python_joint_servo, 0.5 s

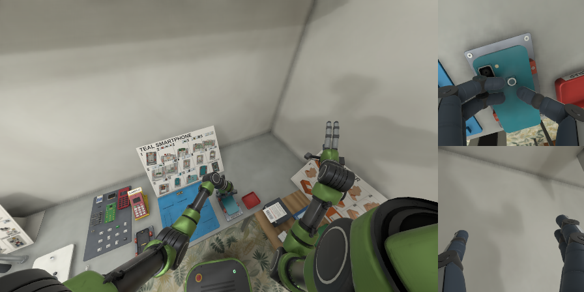R joints 41 0 138 1 -75 -19, 500 -539 1274, 87 -46 20, -3 34 94, 126, tips 0 -75 146, 12 74 147, -12 74 147. L joints -30 19 63 44 -66 103, 505 -115 801, 0 -9 -100, -7 -99 9, 14, tips 0 16 130, 12 -17 131, -12 -14 130. Torso joints 701. Base. Camera 112 -12 1707, 67 -9 -73, -13 -99 0
right.servo_j([0.708, -0.006, 2.416, 0.012, -1.309, -0.331])
right.gripper.move(0.126)
right.move_thumb(0.000, -0.075, 0.146)
right.move_index(0.012, 0.074, 0.147)
right.move_middle(-0.012, 0.074, 0.147)
left.servo_j([-0.519, 0.336, 1.098, 0.771, -1.150, 1.798])
left.gripper.move(0.014)
left.move_thumb(0.000, 0.016, 0.130)
left.move_index(0.012, -0.017, 0.131)
left.move_middle(-0.012, -0.014, 0.130)
torso.move(0.701)
base.move(0.000, 0.000, 0.000)

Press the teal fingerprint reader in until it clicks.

right.servo_j([0.709, -0.005, 2.414, 0.013, -1.309, -0.331])
left.servo_j([-0.578, 0.403, 1.035, 0.542, -1.184, 1.939])
left.move_index(0.012, -0.016, 0.130)
left.move_middle(-0.012, -0.014, 0.131)
